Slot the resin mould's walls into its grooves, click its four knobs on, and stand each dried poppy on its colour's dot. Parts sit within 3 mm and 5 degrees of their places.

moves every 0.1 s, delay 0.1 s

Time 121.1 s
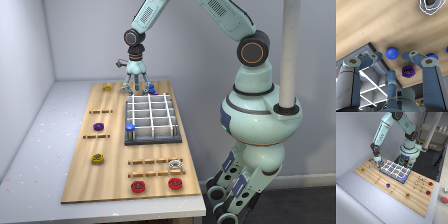C527 R465658614501600500580499560047t500469647i527516647m473516647e518529594

hold
hold
hold
R500506500499501500500
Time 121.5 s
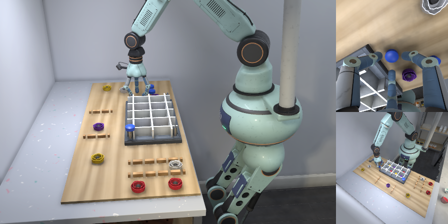C527 R465659614501600500580499561047t500469647i527516647m473516647e518529594

R500513500t500505500i495497500m505497500
R500515500
R500513500t500505500i495497500
R500507500t500505500i495497500m505497500
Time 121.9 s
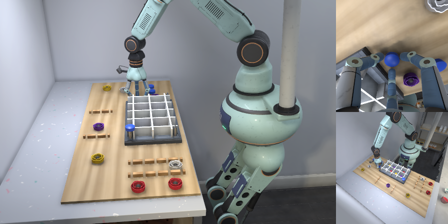C527 R465664614501600499580500560037t500474647i523513647m477513647e515532595

Rt500505500i495497500m505497500
Rt500505500i495497500m505497500
Rt500503499i495497498m504498498
Rt500507497i489494495m510494495
Rt500512494i484491491m516491491
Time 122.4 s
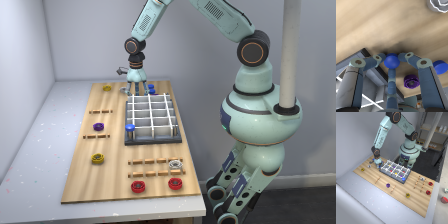C527 R465665614501600499580500560031t500476647i520511647m479512647e515533595

Rt500513494i483491491m517491491
Ri484491491
R500498500m516491492
R500485500
R500471498500499500500
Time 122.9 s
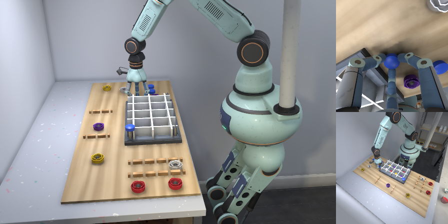C527 R465664614501600499580500560029t500477646i519511646m480511646e516531595

R497459493500495500500
R495455487500490500500
R492467481500485500500
R490484478500483500500
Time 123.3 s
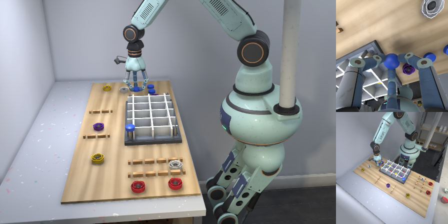C527 R464646610500600500573500568029t500477646i519511646m480511646e523522590

R489495477500482499500
R490500478500483499500
R493505484500487500500
R496508490500492501500
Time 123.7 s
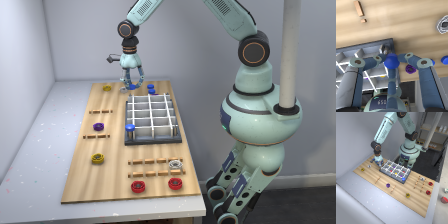C527 R459645600501600500552499585029t500477646i519511646m480511646e522523585

R498506495
hold
hold
hold
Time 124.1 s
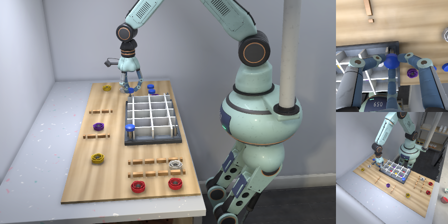C527 R459646599500600500550500587029t500477646i519511646m480511646e521524585

R500502501
R499505501500500499500
R499506501
R499506500
R500507500
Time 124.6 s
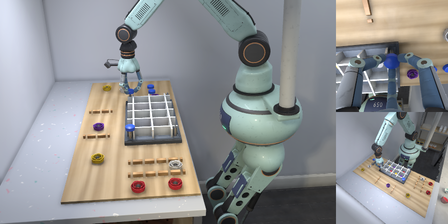C527 R459648599501600500550499587029t500477646i519511646m480511646e519525585

R500507500
Ri485490492m515490492
hold
hold
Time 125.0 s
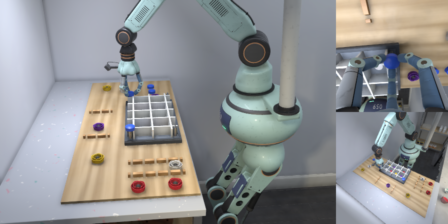C527 R459650599501600500550499587029t500477646i519511646m480511646e519526586

Rt500510496i489493495m512493495
Rt500503499i496498499m504498499
Rt500499500i501501500m499501500
Rt500497500i503502500m497501500
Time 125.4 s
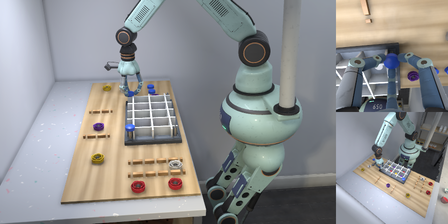C527 R459650599501600500550499587031t500476646i520511647m479512647e519526586

Rt500496500i504502500m496502500
hold
hold
Rt500499500i502501500
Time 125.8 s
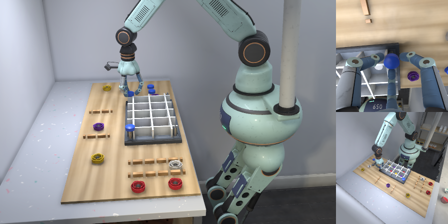C527 R459650599501600500550499587040t500472646i524514647m475514647e519526586

R500499500t500499500m500501500
R501491500
R501485500
R500489500
R500496500
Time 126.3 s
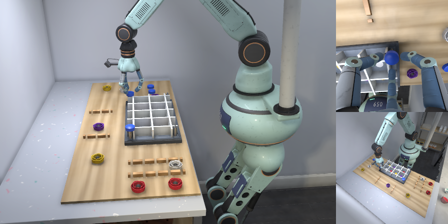C527 R459646599501600500550499587041t500471647i525514647m475514647e521524585

hold
Rt500506500i494497500m506497500
Rt500512500i489494500m511494500
Rt500512500m510494500
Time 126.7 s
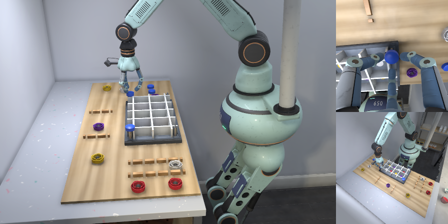C527 R459646599501600500550499587031t500477647i521512647m480512647e521524585

Rt500504499i494497498m506496498
Rt500503500i497498499m503498499
Rt500505498i494496497m507496497
Rt500502501i499499501m500500501
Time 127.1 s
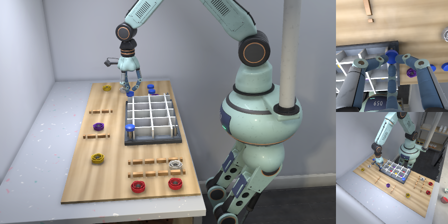C527 R459646599501600500550499587014t500484646i513508646m487508646e521524585

Rt500503498i495497498m505497498
Rt500498501i502501501m498501501
Rm498501501
hold
hold
